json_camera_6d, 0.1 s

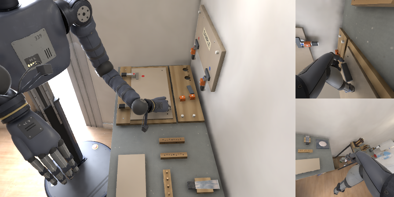R -215 139 537, 1 69 72, 77 45 -45, 96, tips 15 -12 123, 21 106 124, 4 106 125, -13 107 122, -28 104 102. L 65 47 1187, -3 -1 100, -100 4 -3, 59, tips 15 4 125, 15 -97 125, 7 -44 74, -10 -40 66, -21 -39 60. Base. Camera 1783, -1 -69 -72
{"right": {"position": [-0.215, 0.139, 0.537], "rotation": [0.634, -0.563, 0.531, 0.773, 0.451, -0.445], "gripper": 0.096, "thumb": [0.015, -0.012, 0.123], "index": [0.021, 0.106, 0.124], "middle": [0.004, 0.106, 0.125], "ring": [-0.013, 0.107, 0.122], "little": [-0.028, 0.104, 0.102]}, "left": {"position": [0.065, 0.047, 1.187], "rotation": [0.041, 0.999, 0.007, -0.999, 0.041, -0.025], "gripper": 0.059, "thumb": [0.015, 0.004, 0.125], "index": [0.015, -0.097, 0.125], "middle": [0.007, -0.044, 0.074], "ring": [-0.010, -0.040, 0.066], "little": [-0.021, -0.039, 0.060]}, "base": [0.000, 0.000, 0.000]}

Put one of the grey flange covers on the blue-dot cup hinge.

{"right": {"position": [-0.215, 0.139, 0.537], "rotation": [0.634, -0.563, 0.531, 0.774, 0.451, -0.445], "gripper": 0.096, "thumb": [0.015, -0.012, 0.123], "index": [0.021, 0.106, 0.124], "middle": [0.004, 0.106, 0.125], "ring": [-0.013, 0.107, 0.122], "little": [-0.028, 0.104, 0.102]}, "left": {"position": [0.065, 0.047, 1.187], "rotation": [0.037, 0.994, 0.100, -0.999, 0.040, -0.027], "gripper": 0.059, "thumb": [0.015, 0.004, 0.125], "index": [0.015, -0.096, 0.125], "middle": [0.007, -0.044, 0.074], "ring": [-0.010, -0.040, 0.066], "little": [-0.021, -0.039, 0.060]}, "base": [0.000, 0.000, 0.000]}
